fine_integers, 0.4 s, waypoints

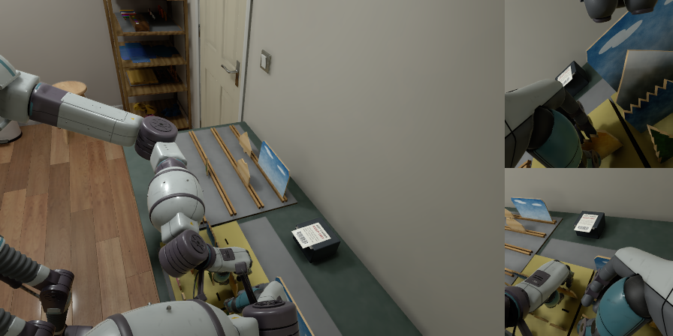R 747 -278 229, -53 39 -76, 82 46 -34, 19, tips 21 38 153, 30 78 154, 6 78 154. L 749 -131 85, 3 20 -98, -93 -35 -10, 20, tips 21 -38 153, 30 -78 155, 6 -79 154. Base. Camera 685 -618 881, 13 77 -62, 99 -10 9
74744,-27805,22906,-13519,-20157,-357,1949,2135,3812,15308,2969,7811,15439,597,7790,15428,74878,-13121,8512,-24396,16720,1225,2029,2146,-3774,15317,2974,-7830,15497,604,-7855,15427,0,0,0

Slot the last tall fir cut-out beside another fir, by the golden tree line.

74751,-27761,22906,-13480,-20189,-340,1935,2153,3828,15370,2966,7783,15415,599,7829,15502,74871,-13125,10536,-24397,16721,1225,2106,2164,-3725,15321,2971,-7857,15497,606,-7759,15494,-6,-31,-1
